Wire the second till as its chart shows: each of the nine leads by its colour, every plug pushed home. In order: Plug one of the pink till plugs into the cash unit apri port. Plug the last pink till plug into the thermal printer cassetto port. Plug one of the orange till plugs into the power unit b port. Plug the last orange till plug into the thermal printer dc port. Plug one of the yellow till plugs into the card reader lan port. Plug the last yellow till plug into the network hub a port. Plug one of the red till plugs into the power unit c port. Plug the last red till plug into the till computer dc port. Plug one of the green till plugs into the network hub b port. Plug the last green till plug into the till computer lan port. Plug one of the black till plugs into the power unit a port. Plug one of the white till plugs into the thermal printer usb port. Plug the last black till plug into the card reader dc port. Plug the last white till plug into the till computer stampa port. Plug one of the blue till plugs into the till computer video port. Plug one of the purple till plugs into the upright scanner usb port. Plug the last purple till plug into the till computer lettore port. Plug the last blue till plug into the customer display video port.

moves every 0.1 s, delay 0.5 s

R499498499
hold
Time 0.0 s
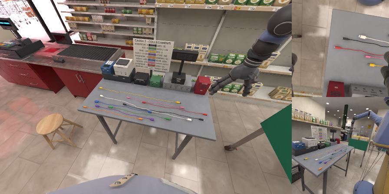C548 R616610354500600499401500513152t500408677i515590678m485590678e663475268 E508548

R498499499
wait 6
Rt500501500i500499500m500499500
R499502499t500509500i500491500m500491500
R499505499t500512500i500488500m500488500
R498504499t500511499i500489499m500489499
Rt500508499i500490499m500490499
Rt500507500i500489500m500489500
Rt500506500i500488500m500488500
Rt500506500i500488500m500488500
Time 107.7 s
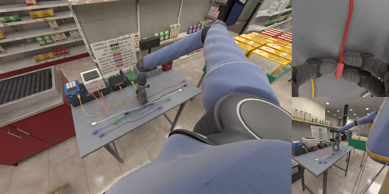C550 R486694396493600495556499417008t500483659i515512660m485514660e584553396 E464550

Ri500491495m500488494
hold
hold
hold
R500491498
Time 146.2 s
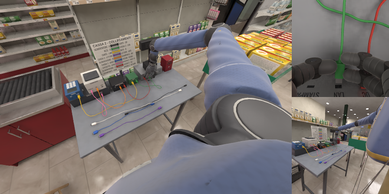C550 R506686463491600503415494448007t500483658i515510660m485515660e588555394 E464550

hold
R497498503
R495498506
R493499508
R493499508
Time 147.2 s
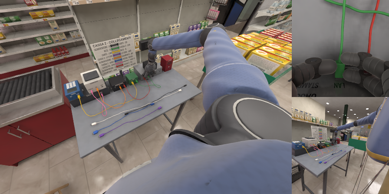C550 R504686468491600503415494448007t500483658i515510660m485515660e583556396 E464550

R500498499t500493500i500510499m500508499
Rt500489501i500510499m500511499
R499496498t500488502i500516502m500512501
R499493497t500494501i500511501m500511501
R500487494i500507501m500509502
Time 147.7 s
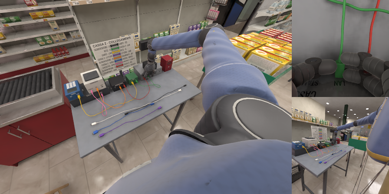C550 R504686468490599503415494447007t500483658i515510660m485515660e584556396 E464550

R503482491
R508478485t500501500m500500501e514491495
R512476479m500497500e520489494
R517478469499504500500m500496499e529493489
R523482462499509500500e537495485
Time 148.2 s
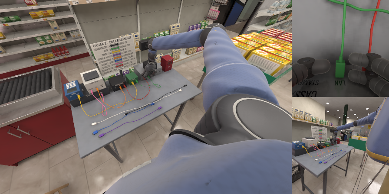C550 R504685467491600503415494447033t500471659i515526660m485527660e586555394 E464550

R534489460500518500500
R544494464500526499500m500499500
R554499475499530499500
R559501487499532499500
R563503493500532499500
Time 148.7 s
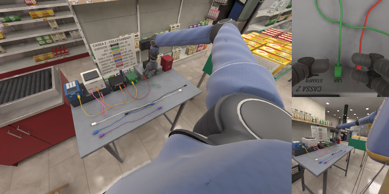C550 R511674456491600504413494451033t500472659i515527660m485528660e602549388 E464550

R563502496500531499500
R563501497500531499500
R563502497499532498500
R562502497499532498500
R560501499500531498500
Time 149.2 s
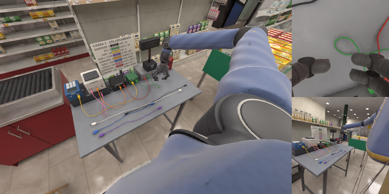C550 R537673444495600508400495500032t500472659i515527660m485527660e626552374 E464550

R556503498500528499500
R550504498500525499500
R541507498500521499500
R532510498500517499500
R520513498500512499500
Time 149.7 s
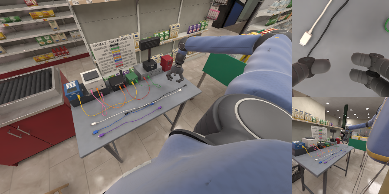C550 R571675444502600508417497556032t500472659i515527660m485526660e641554361 E464550

R509514499500506499500
R502508499500502499500
R500501498
hold
hold
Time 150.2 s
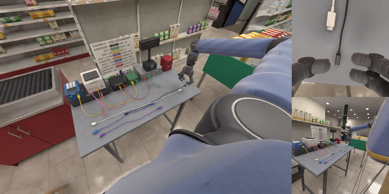C550 R594680444506600505447499585032t500472659i515527660m485526660e646554355 E464550

R500506500t500504500i500496500m500496500
R500515502i500495500m500495500
R500520503t500504500i500495500m500495500
R500520502t500503500i500496500m500496500e491502510
R499516500t500500499i500499500m500499500e493500508
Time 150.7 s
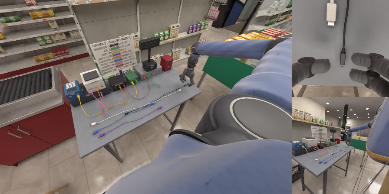C550 R596683443507600505450499586032t500472659i515527660m485526660e645555356 E464550

R500510499t500504497i500496498m500496498
R500504498t500500499i500499500m500499500
Rt500503499i500496499m500497499
Rt500505498i500495498m500495498
Rt500500501i500501501m500501501
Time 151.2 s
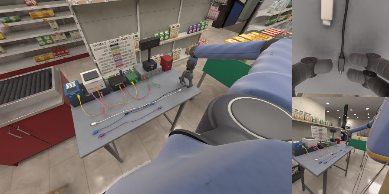C550 R596693445507600504449500586021t500477659i515521660m485521660e641556360 E464550

Rt500502502i500498502m500498502
Rt500502502i500498502m500497502
R500499499t500504501i500497502
Rt500504500i500496501m500495500
Rt500499500i500496501m500498500
